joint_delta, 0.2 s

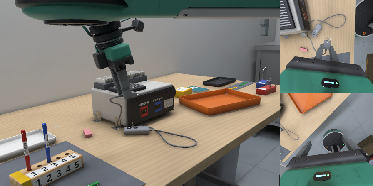R joints 102 4 -84 83 -79 98 -100, 550 98 1076, 0 0 -100, 0 -100 0, 110. L joints 111 83 -112 93 104 -83 -66, 518 559 945, 5 -22 -97, -96 -26 1, 23. Torso joints 584. Camera -126 644 1103, 95 -18 -24, -20 -98 -4

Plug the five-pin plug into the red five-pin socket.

L492516514583463550772478
